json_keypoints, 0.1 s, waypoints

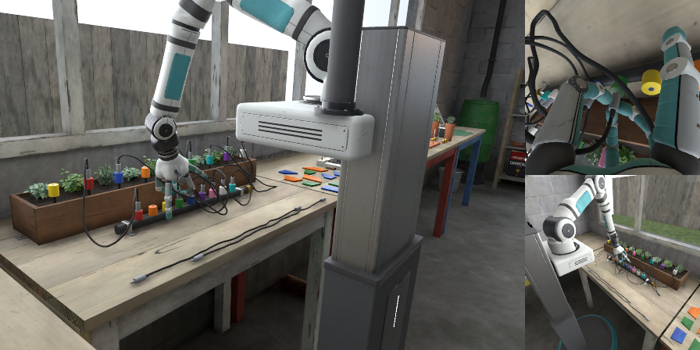R 535 53 69, 13 -38 -92, 97 22 5, 9, tips 0 -13 132, 99 -32 140, 7 12 132, -7 9 130, -102 -30 139. Base. Camera -383 826 455, 59 -77 -25, -78 -62 5
{"arm": {"points": [519.6, 98.1, 179.3, 520.9, 49.8, 68.4, 549.6, 56.3, 69.8], "thumb": [0.0, -13.2, 131.9], "index": [98.8, -32.2, 140.1], "middle": [6.9, 11.7, 132.4], "ring": [-7.3, 8.7, 130.3], "little": [-101.8, -29.8, 138.7]}, "base": [0.0, 0.0, 0.000]}

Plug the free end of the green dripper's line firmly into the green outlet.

{"arm": {"points": [524.9, 83.4, 191.7, 515.7, 52.8, 74.6, 551.8, 57.7, 76.2], "thumb": [0.0, -17.2, 132.9], "index": [110.8, -36.2, 131.1], "middle": [9.9, 13.7, 132.4], "ring": [-8.9, 12.6, 131.6], "little": [-114.8, -37.7, 126.7]}, "base": [0.3, 0.2, 0.000]}
